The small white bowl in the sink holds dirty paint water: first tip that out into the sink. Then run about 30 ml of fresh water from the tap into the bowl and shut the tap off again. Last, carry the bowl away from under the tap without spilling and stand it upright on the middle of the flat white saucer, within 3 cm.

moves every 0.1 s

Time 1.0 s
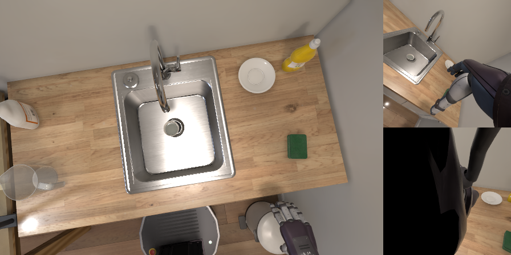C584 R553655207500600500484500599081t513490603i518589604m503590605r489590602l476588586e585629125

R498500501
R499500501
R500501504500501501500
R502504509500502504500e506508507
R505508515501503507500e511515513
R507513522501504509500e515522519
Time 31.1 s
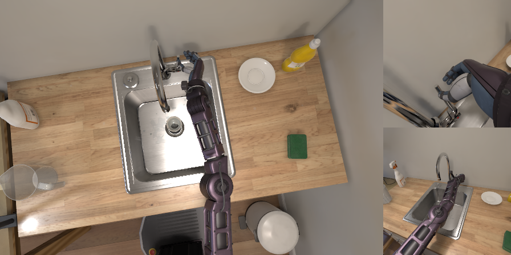C584 R493711336433535566570500572023t510520605i517556605m503556605r490556602l476558592e520701226

hold
Rt507511499
hold
Rt507512498
hold
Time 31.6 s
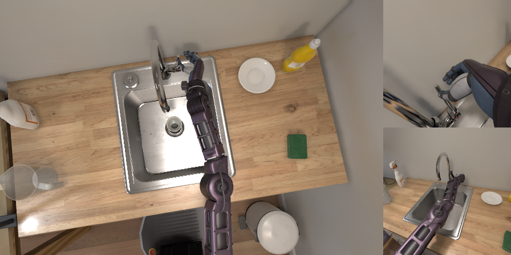C584 R493711336433535565570500572023t511520605i517556605m503556605r490556602l476558592e520701226

Rt508513498
hold
R497502503
Rt508514497
Rt509514497
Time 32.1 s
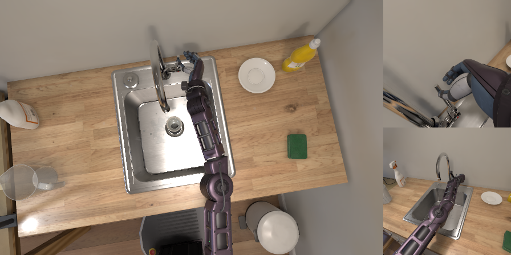C584 R493711336433535565570500572022t511521605i517556605m503556605r490556602l476558592e520701226

hold
Rt509515496
R497501503
hold
Rt509515496
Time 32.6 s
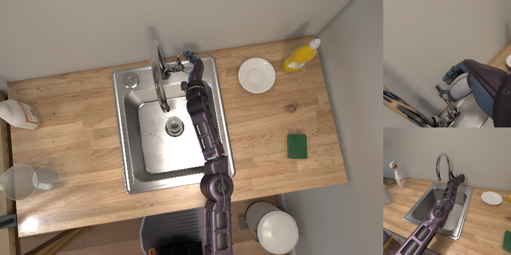C584 R493711336433535565570500572021t512522604i517556605m503556605r490556602l476558592e520701226

hold
hold
hold
Rt510515496
hold
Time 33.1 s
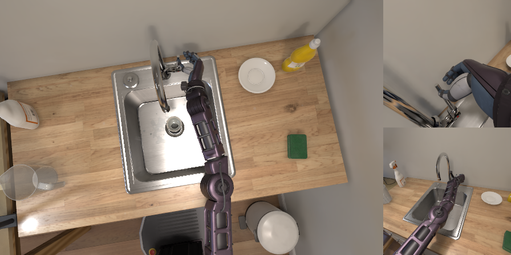C584 R492711336433535565570500572021t512522604i517556605m503556605r490556602l476558592e520701226

Rt510516496
hold
hold
hold
hold
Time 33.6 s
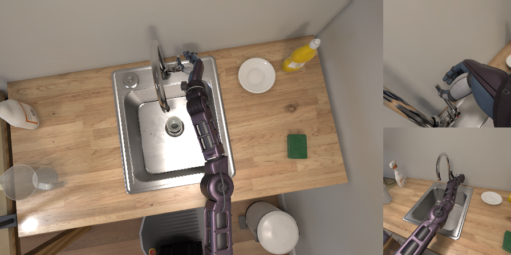C584 R492711336433535565570500572021t512522604i517556605m503556605r490556602l476558592e520701226

Rt511517496
hold
hold
hold
hold
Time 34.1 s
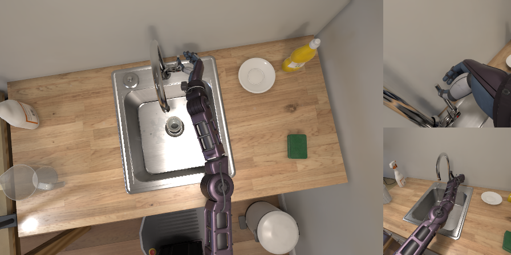C584 R493711336433535565570500572021t512522605i517556605m503556605r490556602l476558592e520701226

hold
hold
hold
Rt511518495
hold
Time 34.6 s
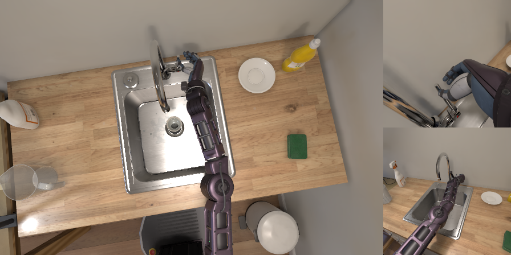C584 R493711336433535565570500572021t512522605i517556605m503556605r490556602l476558592e520701226

hold
hold
hold
hold
hold
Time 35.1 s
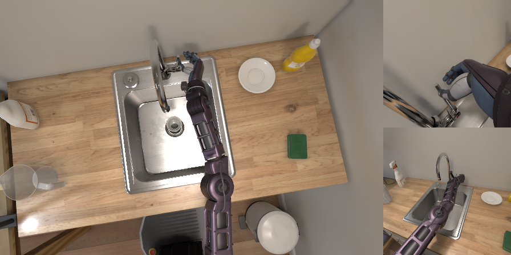C584 R493711336433535565570500572021t512522605i517556605m503556605r490556602l476558592e520701226

hold
Rt512519494
hold
hold
hold
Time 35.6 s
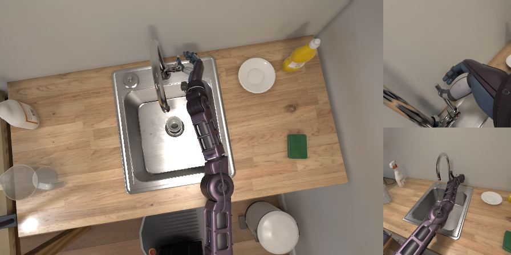C584 R492711336433535565570500572020t512523605i517556605m503556605r490556602l476558592e520701226

hold
hold
hold
hold
hold
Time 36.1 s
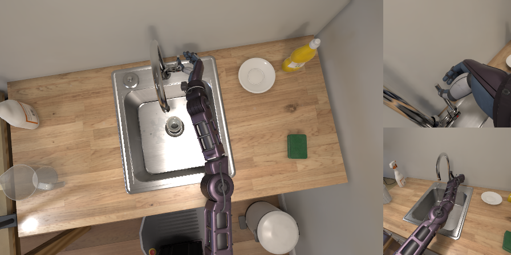C584 R492711336433535565569500572020t513523605i517556605m503556605r490556602l476558592e520701226

hold
hold
hold
hold
R501499501t512516495i500502500m500503500r500503500l501502500
